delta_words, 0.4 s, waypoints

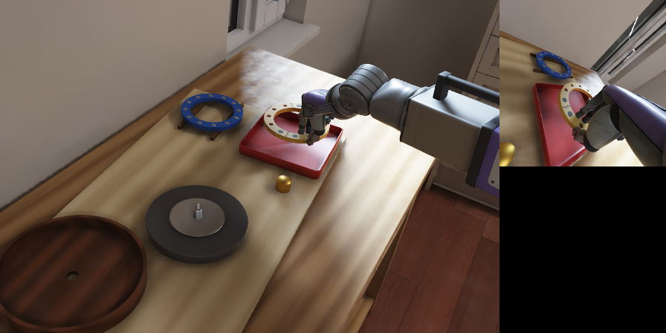R 179 627 909, -4 99 13, -29 -13 95, 14, tips 15 32 122, 23 61 123, 6 61 123, -8 28 65, -17 31 57. Base. Camera 1484, 6 62 78, 100 -10 0

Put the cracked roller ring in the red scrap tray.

R left 3 down 40 tipaway 0 close 14t503523491i499489497m500487494r500500499l501500501
